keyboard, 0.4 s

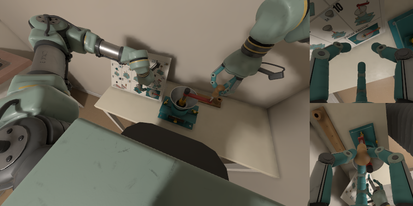R 262 315 267, -2 100 -1, -94 -2 -35, 24, tips 0 -18 146, 18 11 146, -18 11 146. L -36 480 425, 11 95 29, 94 -1 -33, 46, tips 0 31 147, 27 -16 147, -27 -15 146. Base. Camera 640, 0 85 53, 100 0 0

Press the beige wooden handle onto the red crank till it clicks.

R> f10 x15 L> x1
